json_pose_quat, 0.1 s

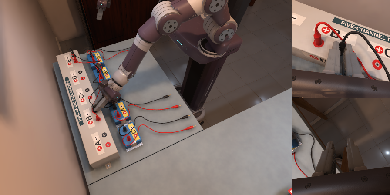R 413 -406 160, 32 -14 -94, -41 -91 0, 25. L 626 162 106, 81 18 -56, 22 -98 -1, 11. Base. Camera 615 655 870, -24 -49 -84, -90 43 0
{"right": {"position": [0.413, -0.406, 0.160], "rotation": [0.034, 0.963, -0.206, 0.172], "gripper": 0.025}, "left": {"position": [0.626, 0.162, 0.106], "rotation": [0.054, -0.878, -0.094, -0.466], "gripper": 0.011}, "base": [0.000, 0.000, 0.000]}

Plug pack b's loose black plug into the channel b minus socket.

{"right": {"position": [0.414, -0.406, 0.160], "rotation": [0.035, 0.963, -0.206, 0.171]}, "left": {"position": [0.623, 0.162, 0.093], "rotation": [0.053, -0.884, -0.093, -0.454], "gripper": 0.000}}
